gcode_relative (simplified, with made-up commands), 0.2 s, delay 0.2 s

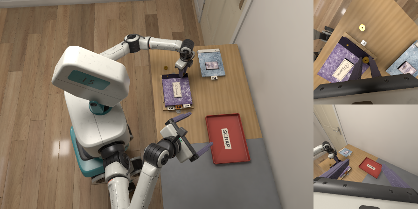R 385 -267 1273, 77 25 -58, 21 -97 -13, 128. L 574 198 871, 0 0 -100, 86 50 0, 25. Base. Camera 108 -504 2193, 17 39 -91, 93 -37 1

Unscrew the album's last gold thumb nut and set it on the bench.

T2 G91 G1 X0.0 Y0.0 Z0.0 A0.0 B0.0 C0.0 S0.3
